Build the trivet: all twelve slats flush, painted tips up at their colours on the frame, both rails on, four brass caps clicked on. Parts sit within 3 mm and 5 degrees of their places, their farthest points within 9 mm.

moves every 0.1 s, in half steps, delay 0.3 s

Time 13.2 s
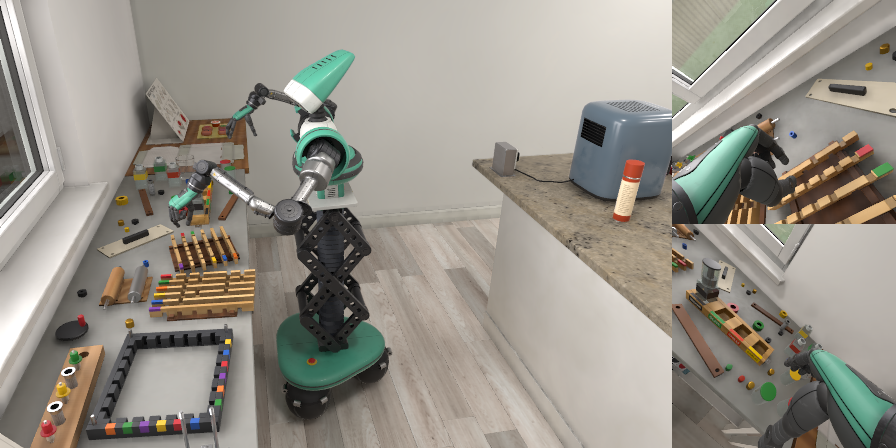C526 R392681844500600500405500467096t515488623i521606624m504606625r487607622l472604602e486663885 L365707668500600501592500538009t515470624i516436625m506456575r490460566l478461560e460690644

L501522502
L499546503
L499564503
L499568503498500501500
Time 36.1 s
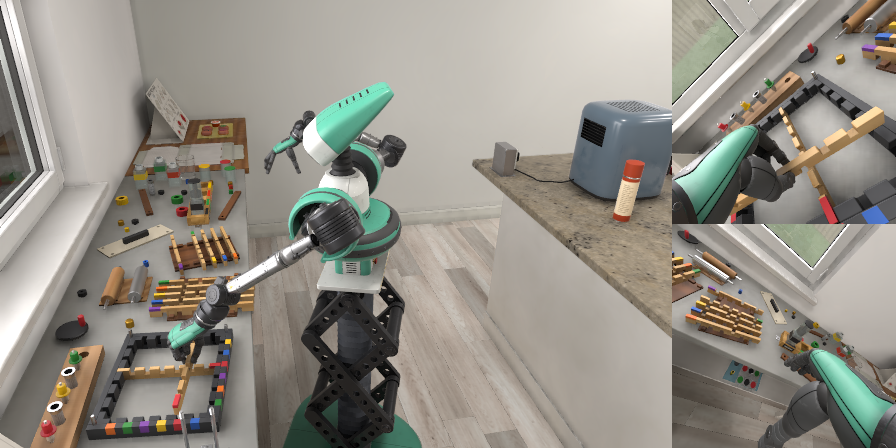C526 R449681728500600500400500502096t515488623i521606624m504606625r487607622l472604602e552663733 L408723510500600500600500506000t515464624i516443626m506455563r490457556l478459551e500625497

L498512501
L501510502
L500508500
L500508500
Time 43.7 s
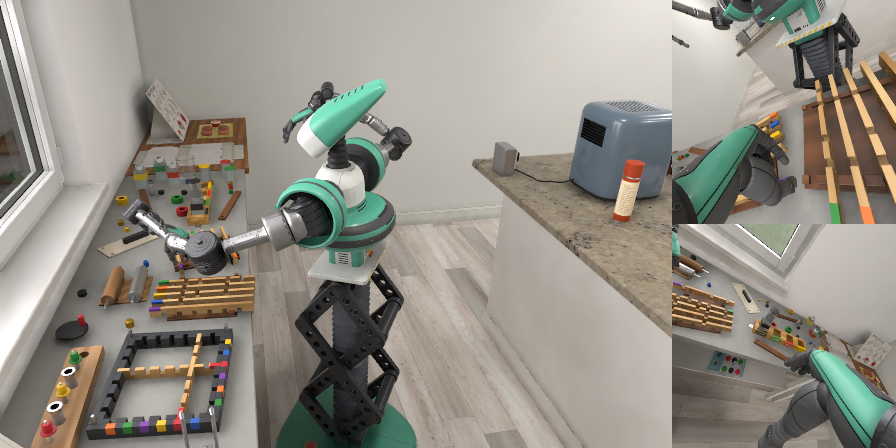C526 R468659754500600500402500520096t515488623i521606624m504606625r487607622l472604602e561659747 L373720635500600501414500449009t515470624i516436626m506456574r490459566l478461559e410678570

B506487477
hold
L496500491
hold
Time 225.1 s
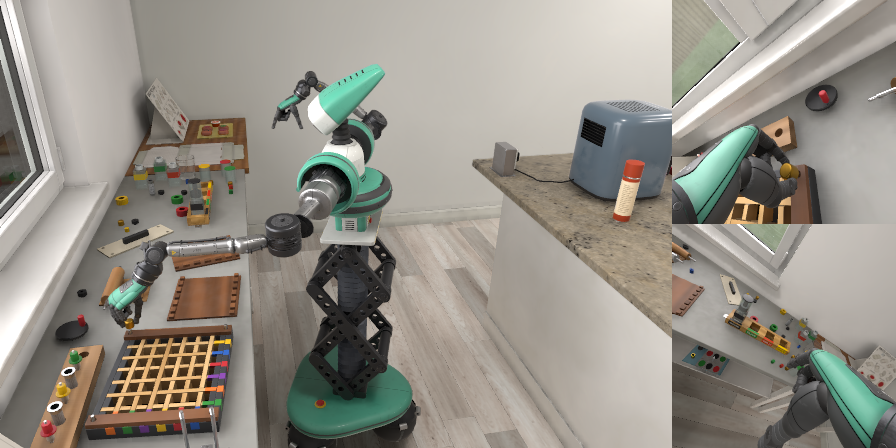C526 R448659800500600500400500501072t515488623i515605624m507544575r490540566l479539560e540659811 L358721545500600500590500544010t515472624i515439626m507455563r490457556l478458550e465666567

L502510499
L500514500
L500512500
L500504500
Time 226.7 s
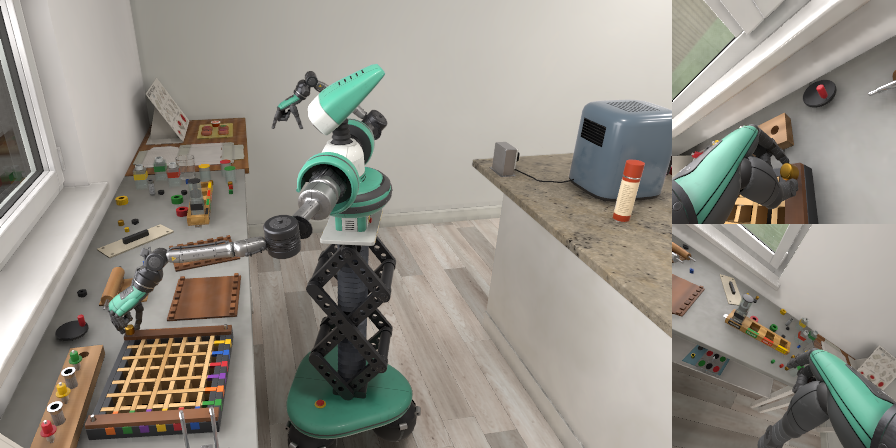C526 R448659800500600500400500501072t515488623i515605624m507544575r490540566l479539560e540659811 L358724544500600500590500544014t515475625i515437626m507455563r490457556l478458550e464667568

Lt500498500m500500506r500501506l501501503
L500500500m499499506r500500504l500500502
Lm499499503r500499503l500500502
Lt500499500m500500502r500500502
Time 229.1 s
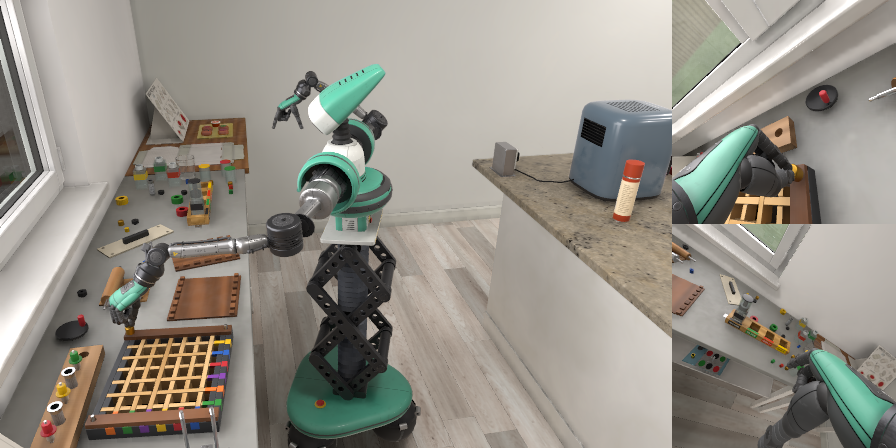C526 R448659801500600500400500501072t515488623i515605624m507544575r490540566l479539560e540659811 L358721545498600500590502544000t515460625i517449626m506456571r490460564l479461557e465666567

L504548500i501510496r500499499
L505552502r500499499
L496506495500500500500
R492498493
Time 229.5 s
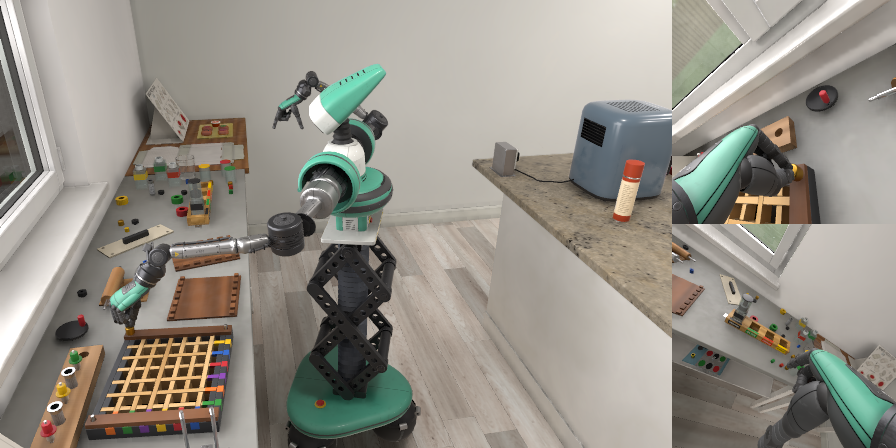C526 R449659801500600500400500501072t515488623i515605624m507544575r490540566l479539560e540659811 L358721545496600500590503544000t515460624i518449626m506456568r490459561l478460555e466666567

L493508494i501509497l501500499
Lt501489497i501509497m500499499r500500499
Lt501487496i501510496m500499498r499499498l500499498
Lm500499497
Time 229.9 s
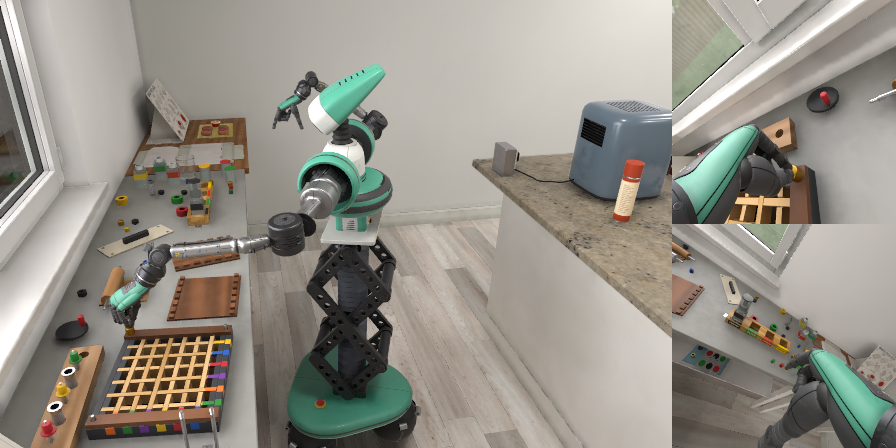C526 R448659800500600500400500501072t515488623i515605624m507544575r490540566l479539560e540659812 L358721544495600500589504545000t515461625i517450625m506456567r490458560l478460555e466665566

Lr500499498l500499498
Lt501491497i501508497m500500497r500499498l500499498
Lt501495498i501503499m500500499r500500499l500500499
Lm500501502r500501501l501501501
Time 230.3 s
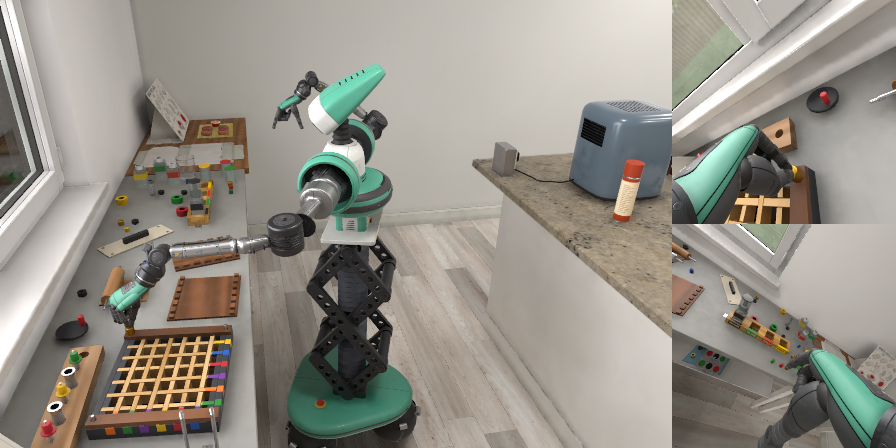C526 R448659801500600500400500501072t515488623i515605624m507544575r490540566l479539560e540659811 L358721545496600500590504544000t515460625i517450625m506455565r490458558l478459553e466666567

L498506496t501496498i501503499m500501503l501500501
L499486498500500496500t501501499i500497500m500501504r500500502l500500501
L496466506501498493500t500512500i498486501m500500506r500500502l500500503
L490460544500488496500t500518500i498479500m500501507r500501506l500501504
L488470587500478496500t500516501m500500506r500500504l500501503
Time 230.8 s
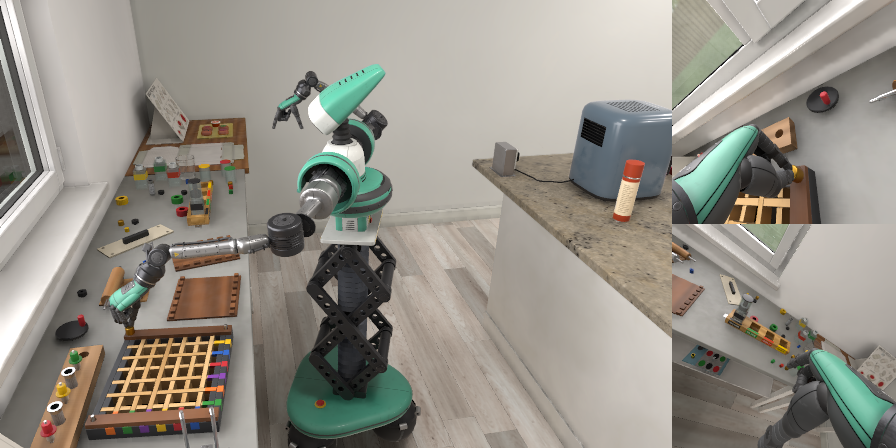C526 R448659800500600500400500501072t515488623i515605624m507544575r490540566l479539560e540659811 L358721544496600500590504544000t515460624i517449625m506456565r490458558l479459552e466666567

L485482615498472496500t500509500m500500502r500499503l500501502
L484492618499470498500m500499501r500500502l500500502
L486498602500474500500
L488500578500478500500m500500501l500500501
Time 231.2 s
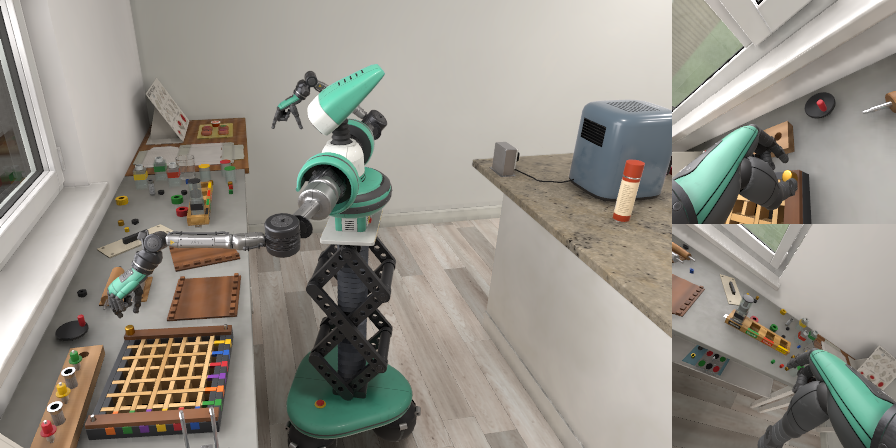C526 R448658800500600500400500501072t515488623i515605624m507544575r490540566l479539560e540659811 L356714556500600500584500553020t515477624i515429626m506457573r490459563l478459556e462667568

L494500543r500501501
hold
Lr500501501l501501501
hold
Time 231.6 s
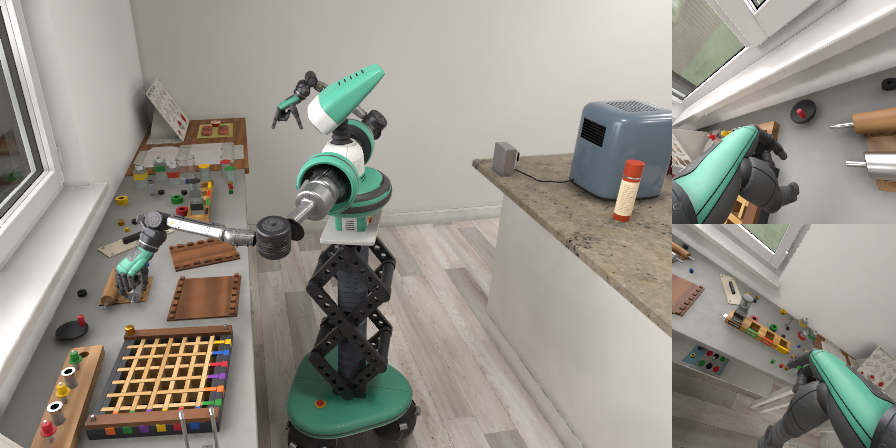C526 R448659800500600500400500501072t515488623i515605624m507544575r490540566l479539560e540659811 L354713574500600500574500567022t515479624i515427626m506456574r490459565l478460558e457671572

L500500500t500499500
hold
L501502502
L501502502
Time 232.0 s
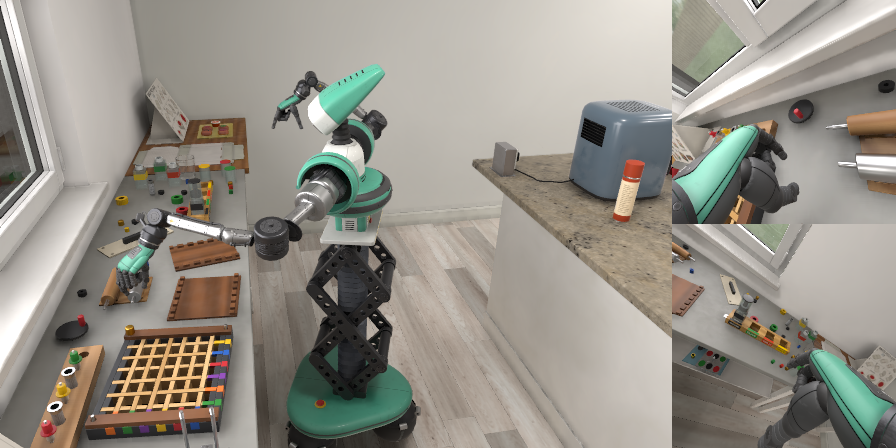C526 R448659800500600500400500501072t515488623i515605624m507544575r490540566l479539560e540659811 L354713576501600500574500568022t515479624i515427626m506457574r490460566l479461559e456671573

L500502500
hold
hold
hold
hold
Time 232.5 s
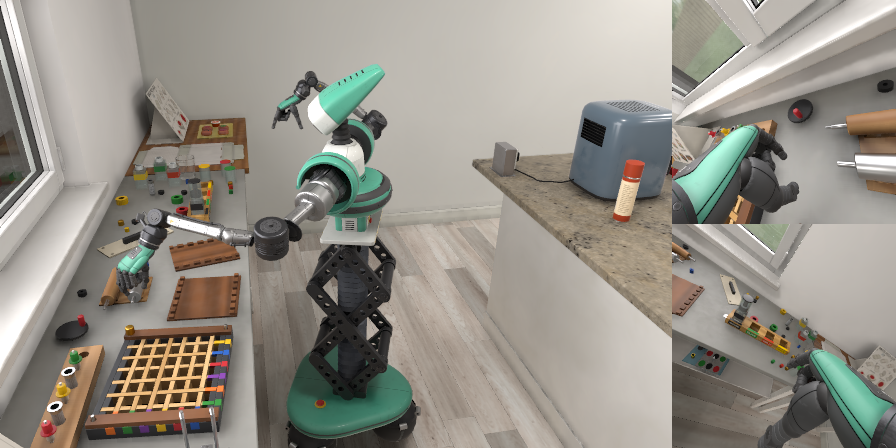C526 R448659800500600500400500501072t515488623i515605624m507544575r490540566l479539560e540659811 L354714576501600500574500568022t515478624i515427626m506457574r490460566l479461559e456672573

B500499499
B501495492
B503489482
B505481471
B506474461
B506468451
B507463442
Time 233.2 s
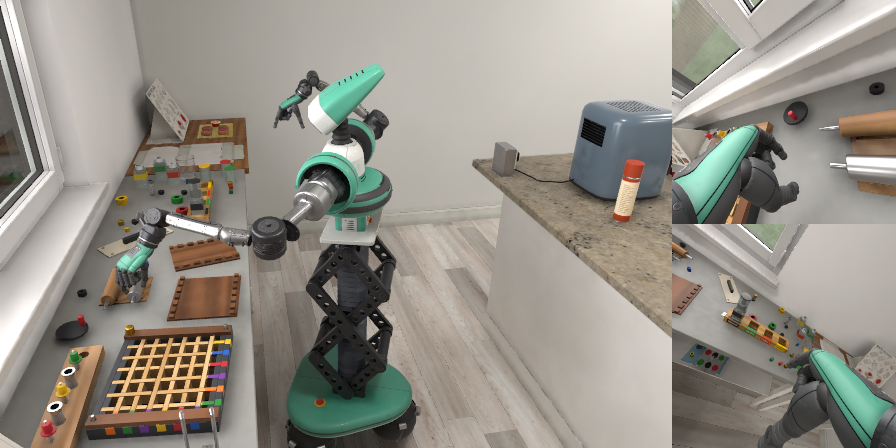C526 R452658804500600500400500504072t515488623i515605624m507544575r490540566l479539560e545659814 L350714584501600500576499565022t515478624i515427626m506457574r490460566l479461559e450672580

B508458435
B509454429
B509450424
B509448420
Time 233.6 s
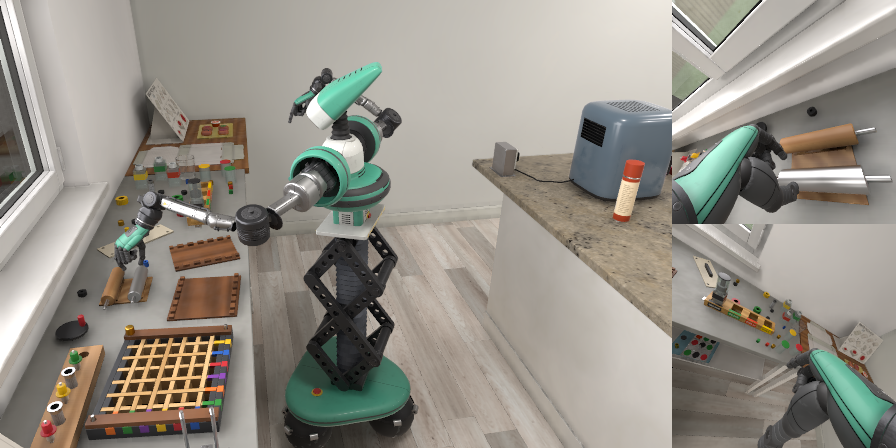C526 R466659823500600500401500517072t515488623i515605624m507544575r490540566l479539560e559659820 L338714617501600500584499555022t515478624i515427626m506457574r490460566l479461559e438672598

B509447418
B509446417
B509447418
B509449420
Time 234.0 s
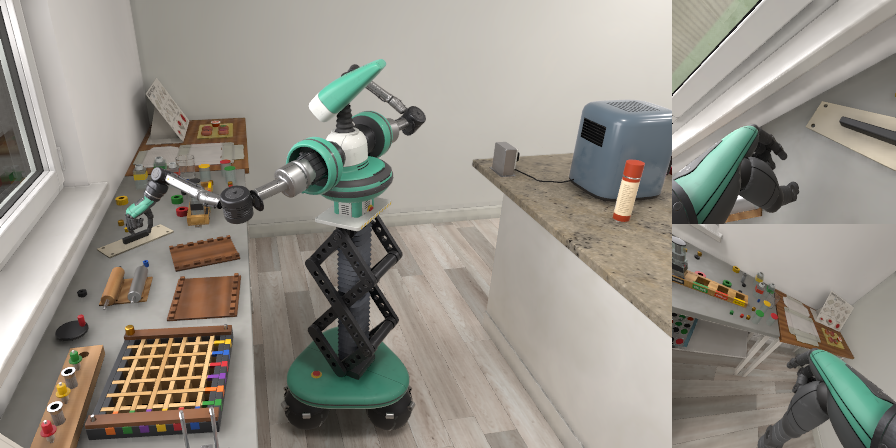C526 R497659850500600500407500538072t515488623i515605624m507544575r490540566l479539560e588659826 L327714677501600500593499535022t515478624i515427626m506457574r490460566l479461559e421672636

B509451424
B509454430
B508459437
B507464444
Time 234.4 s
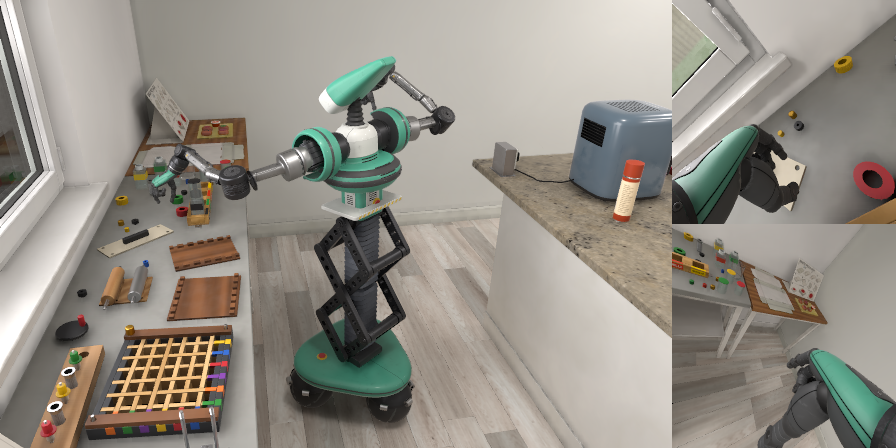C526 R538659871500600500419500559072t515488623i515605624m507544575r490540566l479539560e619659826 L331714743501600499599500512022t515478624i515427626m506457574r490460566l479461559e412672681

B506470453
B505476462
B504483473
B503490484
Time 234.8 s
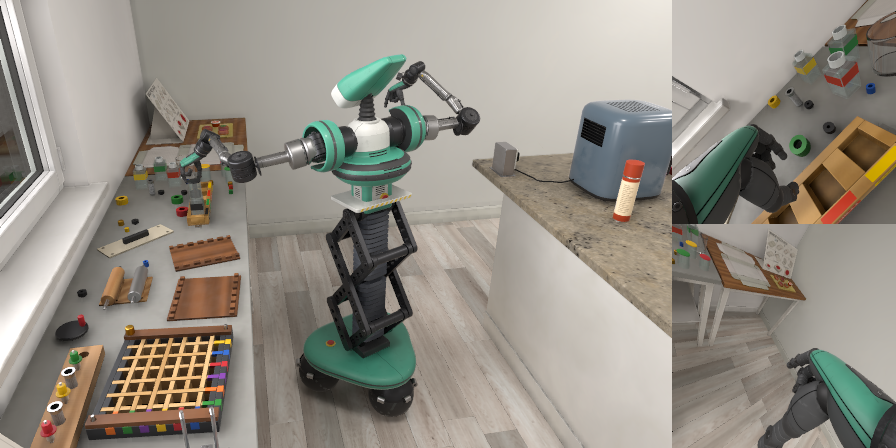C526 R573659880500600500432500573072t515488623i515605624m507544575r490540566l479539560e644659820 L346714794500600499600500493022t515478624i515427626m506457574r490460566l479461559e413672717

hold
hold
hold
hold
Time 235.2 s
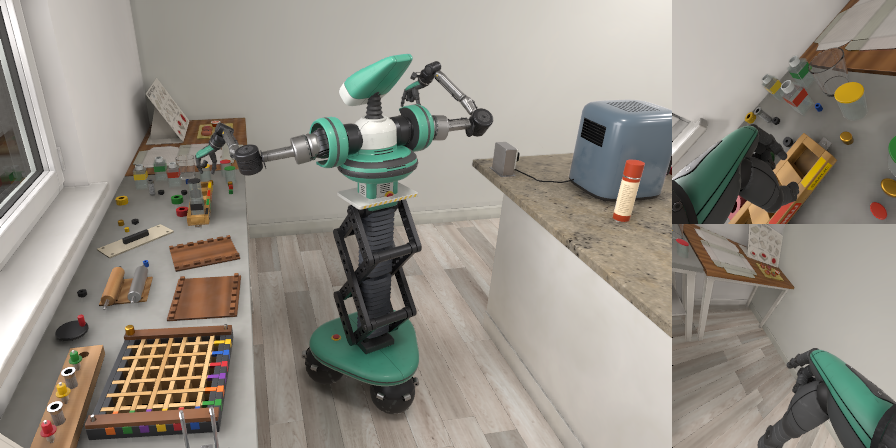C526 R589659882499600500438500578072t515488623i515605624m507544575r490540566l479539560e655659816 L356713815500600499599500485022t515478624i515427626m506457574r490460566l479461559e416672733

hold
hold
hold
hold
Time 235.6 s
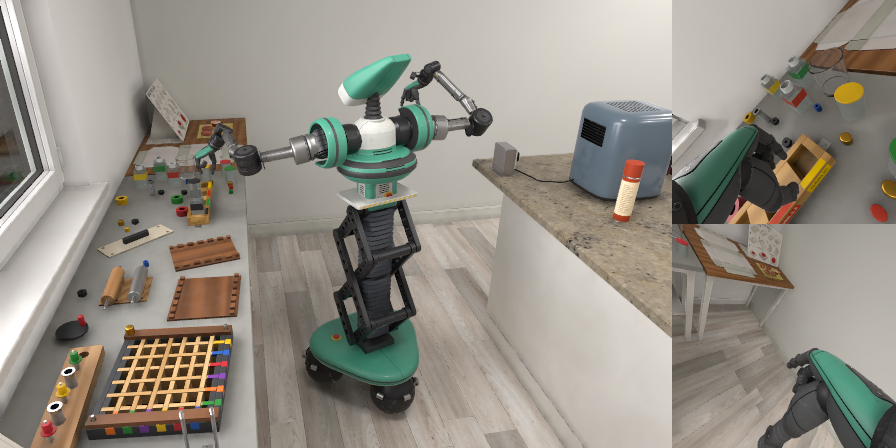C526 R588658881500600500438500579072t515488623i515605624m507544575r490540566l479539560e655659816 L355714815500600500599500485022t515478624i515427626m506457574r490460566l479461559e416672733

hold
hold
hold
hold
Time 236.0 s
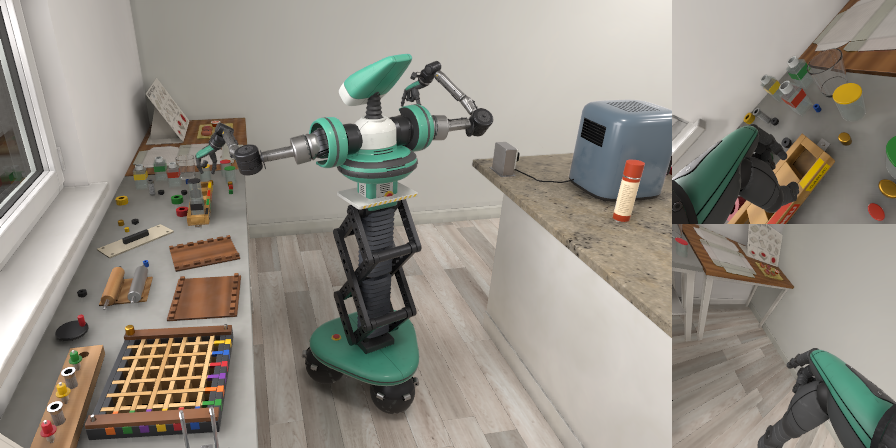C526 R589659881500600500438500579072t515488623i515605624m507544575r490540566l479539560e655659816 L355714815500600499599500485022t515478624i515427626m506457574r490460566l479461559e416672733

L523500527500490500500
L548500555500482500500
L570502584501474502500
L580508595501468502500
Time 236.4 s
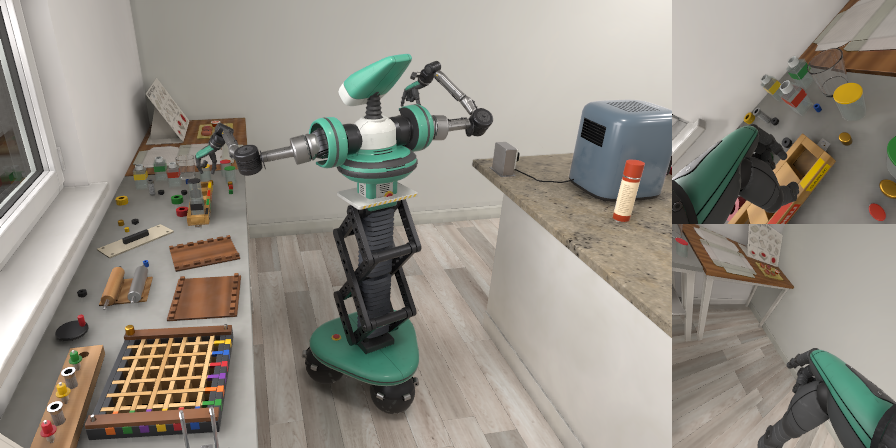C526 R589659881500600500438500579072t515488623i515605624m507544575r490540566l479539560e655659816 L355714815500600499599500485022t515478624i515427626m506457574r490460566l479461559e416672733

L574530587500470500500
L558554568500478500500
L532572536500488500500
L512572512e509520515
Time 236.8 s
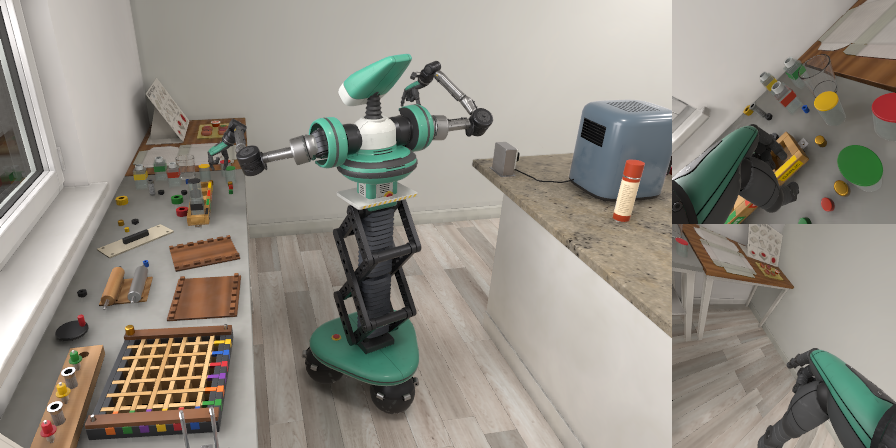C526 R589659881500600500438500579072t515488623i515605624m507544575r490540566l479539560e655659816 L368715830500600500600500502022t515478624i515427626m506457574r490460566l479461559e417677748

L500546500500498500500
hold
L500500500
hold
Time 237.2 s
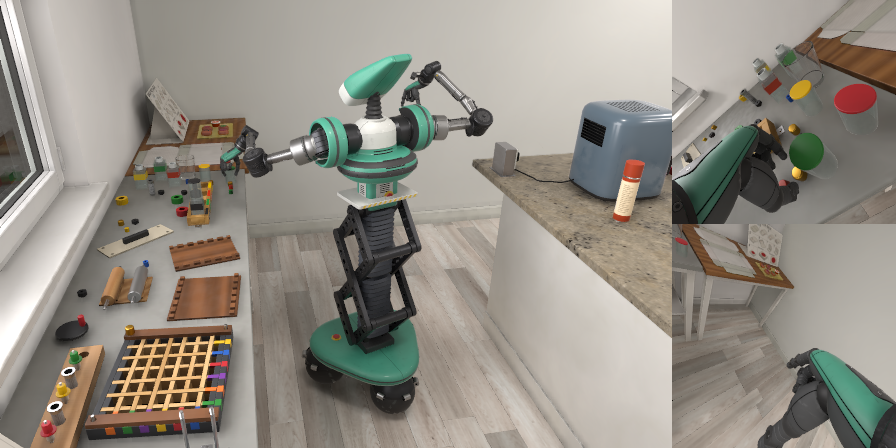C526 R589659881500600500438500579072t515488623i515605624m507544575r490540566l479539560e655659817 L376728839500600500599500513022t515478624i515427626m506457574r490460566l479461559e420684758

hold
hold
hold
L499498498
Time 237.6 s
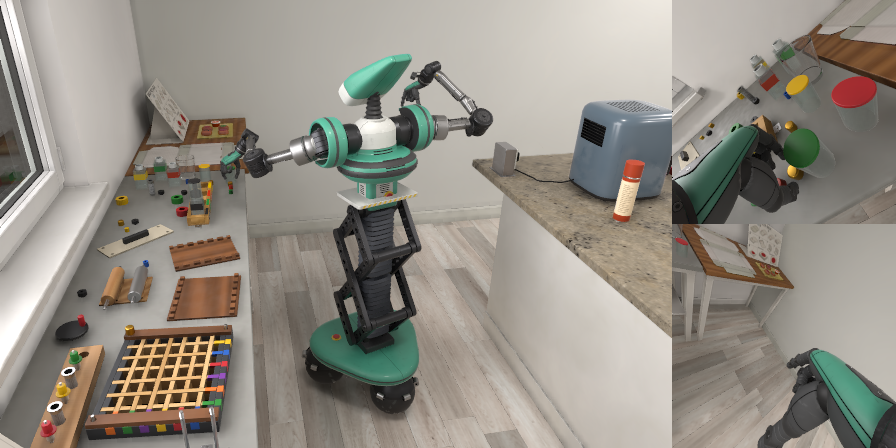C526 R589659881500600500438500579072t515488623i515605624m507544575r490540566l479539560e655659816 L376730839500600500599500514022t515478624i515427626m506457574r490460566l479461559e420684758

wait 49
L495512498
L491526495
L493530494
L496524497
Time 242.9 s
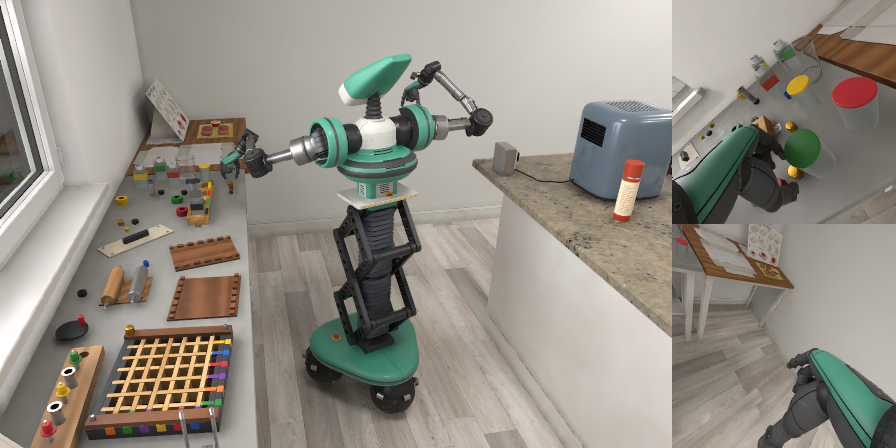C526 R589659881500600500438500579072t515488623i515605624m507544575r490540566l479539560e655659816 L376729839500600500599500514022t515478624i515427626m506457574r490460566l479461559e420684758

L500520500
L500518500
hold
hold
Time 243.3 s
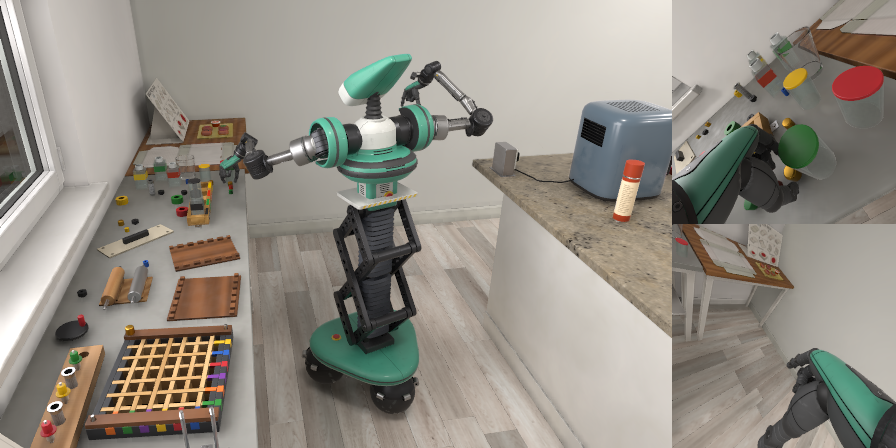C526 R589659881500600500438500579072t515488623i515605624m507544575r490540566l479539560e655659816 L375735838500600500599500514022t515478624i515427626m506457574r490460566l479461559e421685758

hold
hold
hold
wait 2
L500500500t500496500i500504500
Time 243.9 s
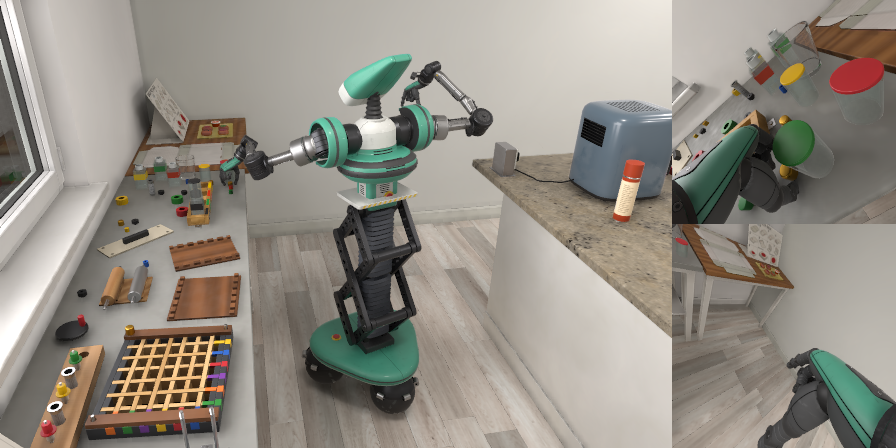C526 R589659881500600500438500579072t515488623i515605624m507544575r490540566l479539560e655659816 L375737838500600500599500514022t515478624i515427626m506457574r490460566l479461559e421686758

hold
Lt500496500i500504500
Lt500497500i500504500
Lt500497500i500504500
Lt500497500i500505500
Lt500497500i500505500
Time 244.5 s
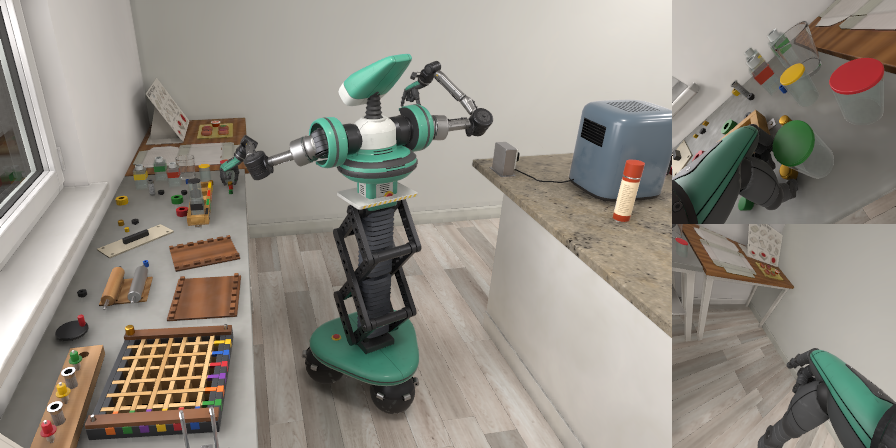C526 R589659881500600500438500579072t515488623i515605624m507544575r490540566l479539560e655659816 L375737838500600500599500514015t515474624i515431626m506457574r490460566l479461559e421686758

Lt500497500i500505500
Lt500498500i500503499
Lt500494498i501507497m500500498r500499498l500500499
Lt500491498i501510497m500500497r500500497l501500497
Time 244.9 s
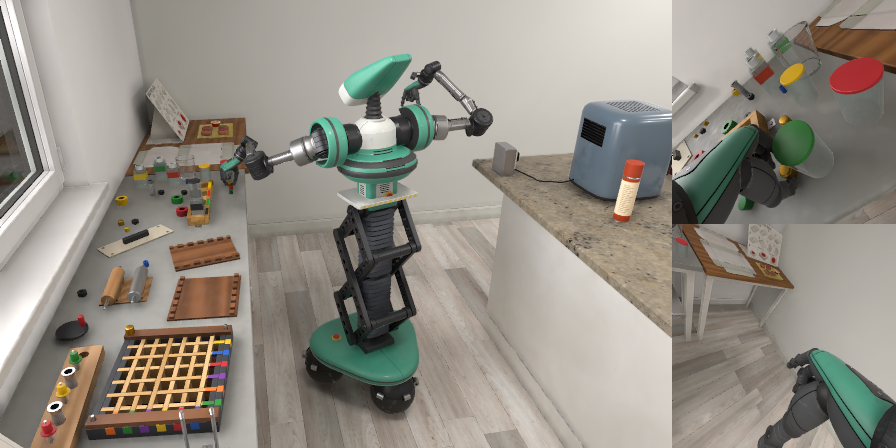C526 R589659881500600500438500579072t515488623i515605624m507544575r490540566l479539560e655659816 L375737838500600500599500514011t515472624i515436626m506457574r490460566l479461559e421686758

Li501509498m500500497r500500497
Lt501491498i501509498m500500497r500500497l501500497
Lm500500497r500500497
Lm500500497r500500497l500500498
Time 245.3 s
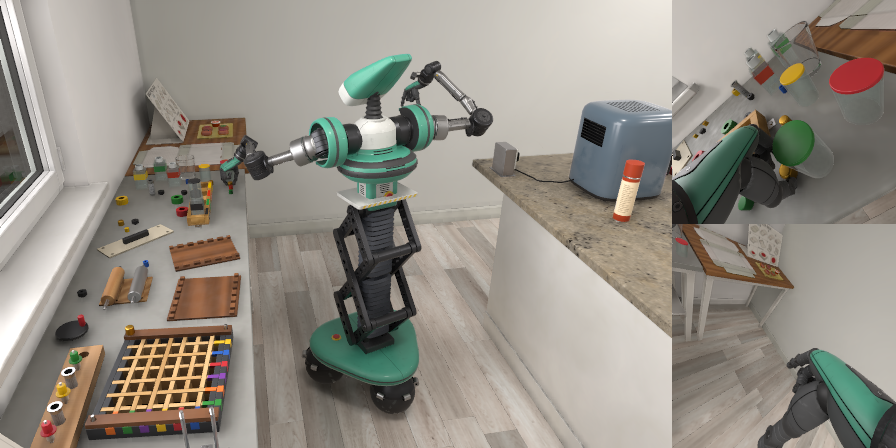C526 R589659881500600500438500579072t515488623i515605624m507544575r490540566l479539560e655659816 L375737838500600500599500514010t515471624i515437625m506456572r490460564l479461557e421686758

Lm500500497r500500497l500500498
L500486500
L500468500m500500497r500499497l500499498
L495438494500506500500
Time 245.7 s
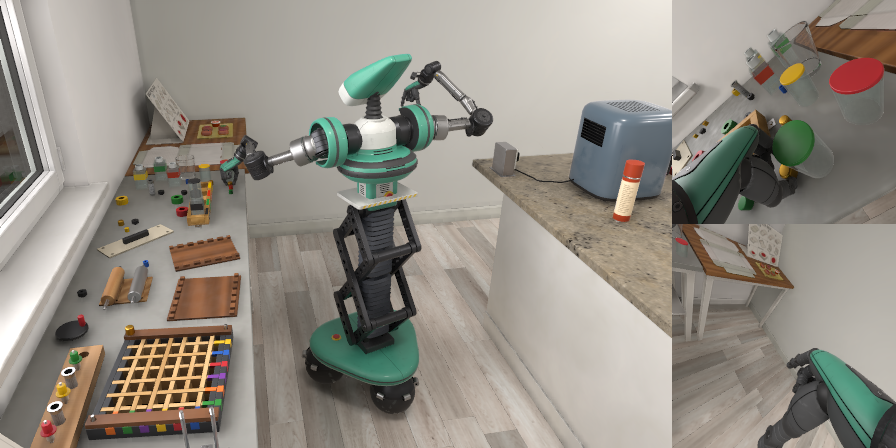C526 R589659881500600500438500579072t515488623i515605624m507544575r490540566l479539560e655659816 L375737838500600500599500514010t515471624i515437626m506456569r490460560l479460554e421686758

L490412483498512501500m500500497
L473404462500526500500r499499499l500499499
L456418439500542500500
L442446423499556498500m500499499r499499499l500499499e482450391
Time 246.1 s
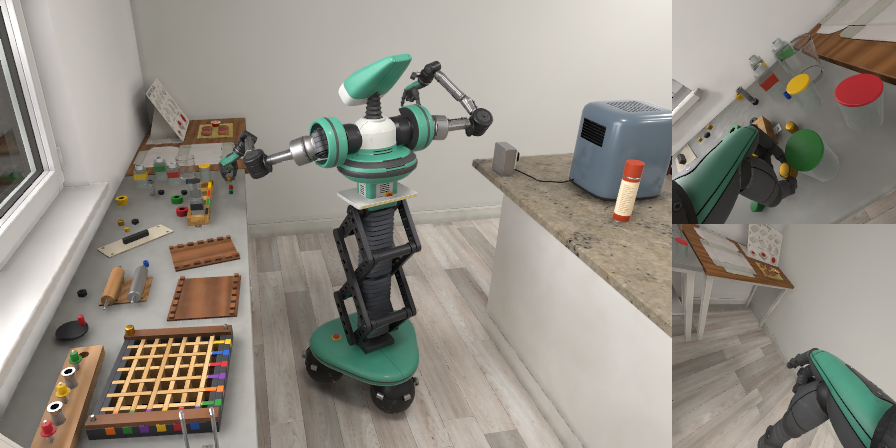C526 R589659881500600500438500579072t515488623i515605624m507544575r490540566l479539560e655659816 L374728838500600500599500511010t515471624i515437626m507456565r491459557l479460552e420684757

L437468417499560498500e491448392
L436484415499562498500e501450398
L437494417499562498500
L437496417502562499500
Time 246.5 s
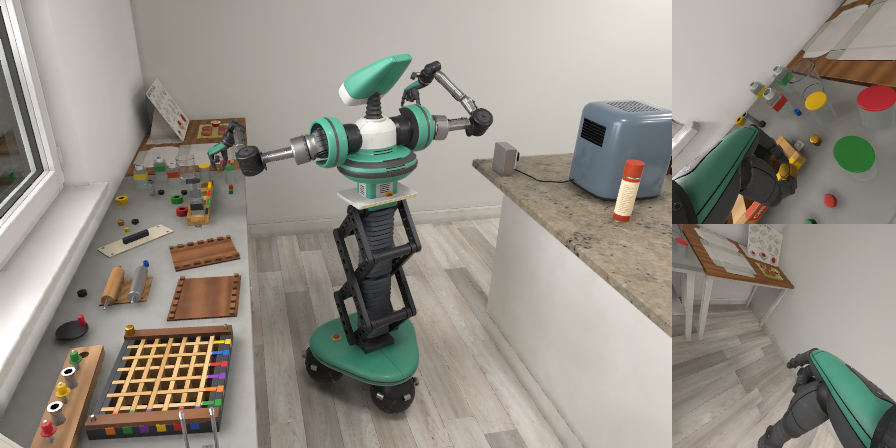C526 R589659881500600500438500578072t515488623i515605624m507544575r490540566l479539560e655659816 L364714825500600499598500479010t515471624i515437626m507455563r490458556l478458551e416676741

L435498418502560499500
L434498416502560499500
L434498416500562500500
L439496422500556500500
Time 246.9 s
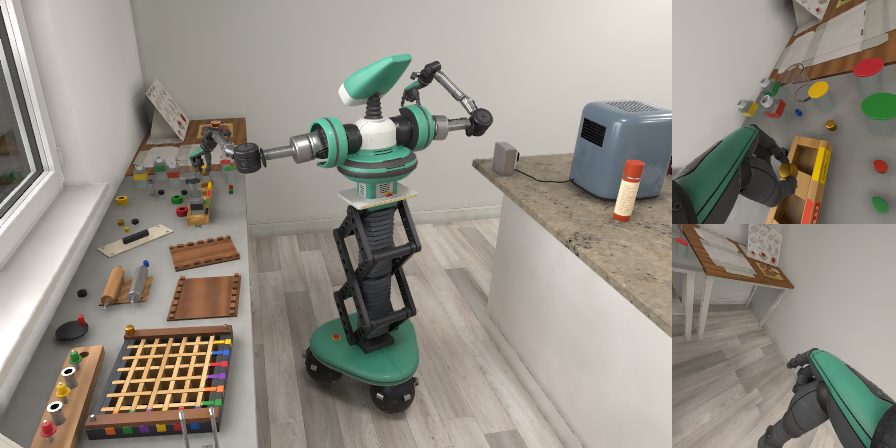C526 R589659881500600500438500579072t515488623i515605624m507544575r490540566l479539560e655659816 L351712808500600499579499439010t515471624i515437626m507455563r490458556l478458551e417666723

L451498437500548500500
L471502461501532502500
L491502485
L500500496498504501500t499491497r500499500
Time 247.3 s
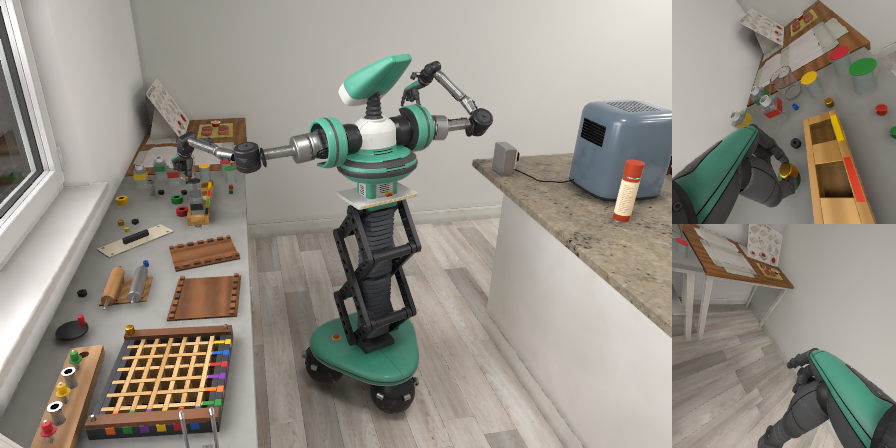C526 R589659881500600500438500579072t515488623i515605624m507544575r490540566l479539560e655659816 L338712791500600500548500412010t515471624i515437626m507455563r490458556l478458551e417665722

hold
hold
hold
hold
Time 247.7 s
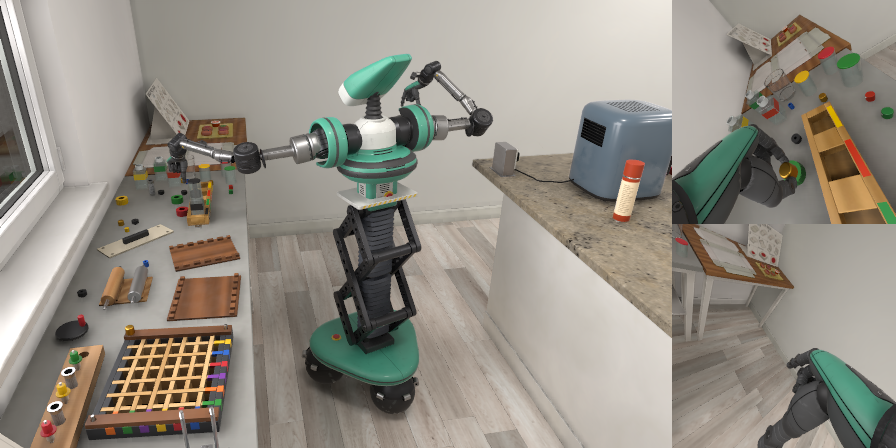C526 R589659881500600500438500579072t515488623i515605624m507544575r490540566l479539560e655659816 L335712788500600500539500408010t515471624i515437626m507455563r490458556l478458551e416667726

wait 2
L500498500
Lt501491498 B500501504
B501504512
B501507521
B502510529
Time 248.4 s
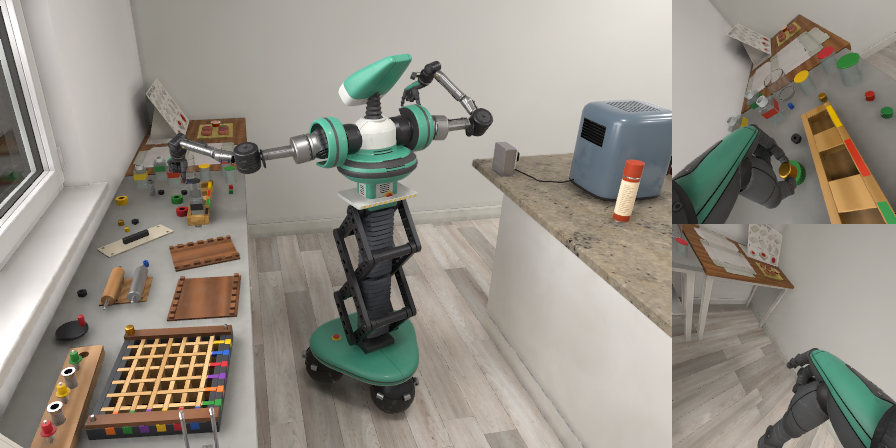C526 R589659881500600500438500579072t515488623i515605624m507544575r490540566l479539560e655659816 L335712788500600500539500408010t514471624i515437626m507455563r490457556l478458551e416667726

B502513537
B502515545
B502518553
B503520559
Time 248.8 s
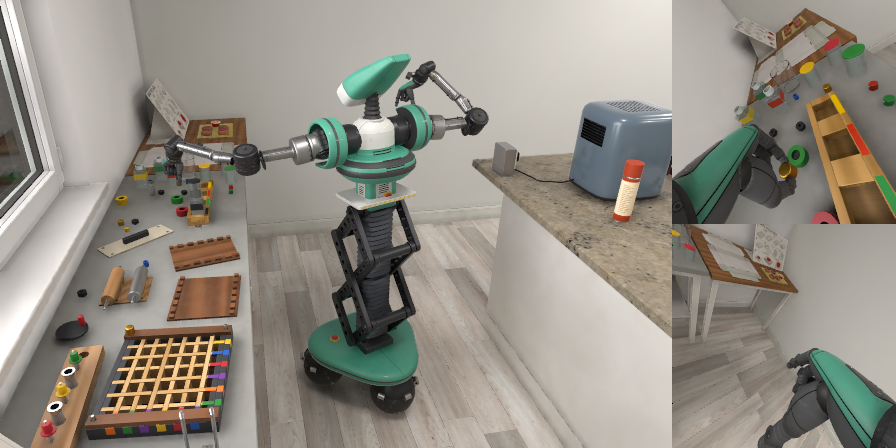C526 R580659883500600500434500575072t515488623i515605624m507544575r490540566l479539560e649659822 L332712776499600499544500410010t514471624i515437626m507455563r490457556l478458551e416667719

B503522565
B502524571
B502526576
B503527579
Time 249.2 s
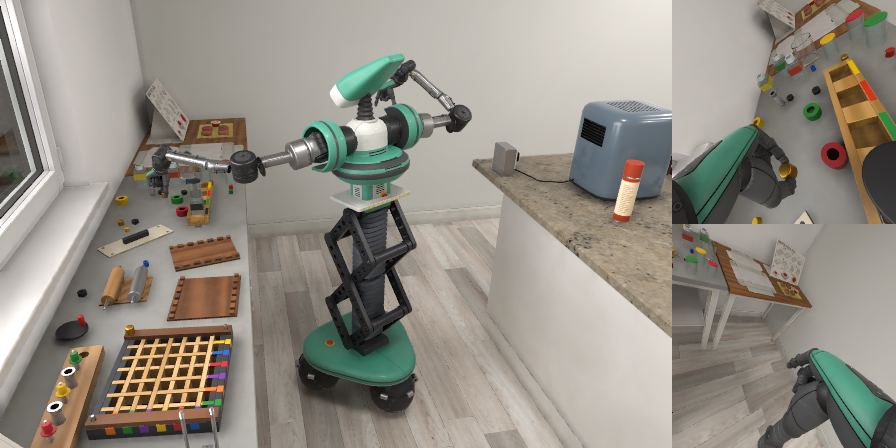C526 R555659885500600500423500564072t515488623i515605624m507544575r490540566l479539560e633659835 L326712742500600499557500418010t514471624i515437626m507455563r490457556l478458551e417667698

B503527582
B503528584
B503529586
B503529586
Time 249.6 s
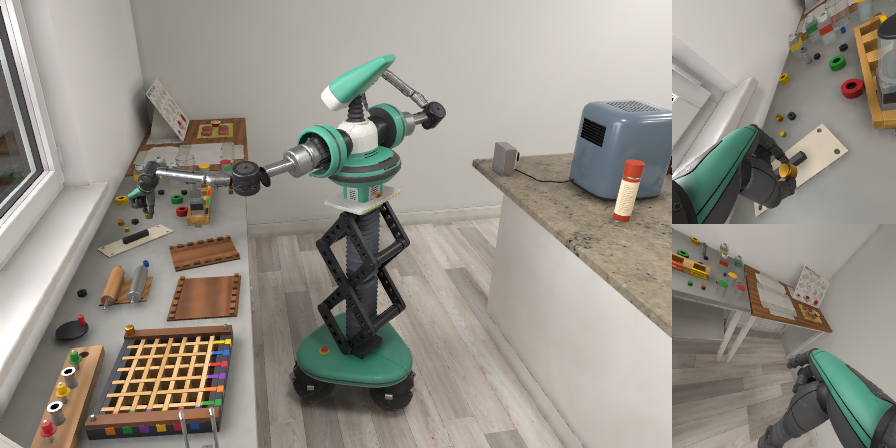C526 R519659881500600500411500546072t515488623i515605624m507544575r490540566l479539560e605659849 L325712692500600499573500432010t514471624i515437626m507455563r490457556l478458551e425667669

B503529585
Lt502491498 B503528583
B503527581
B503526577
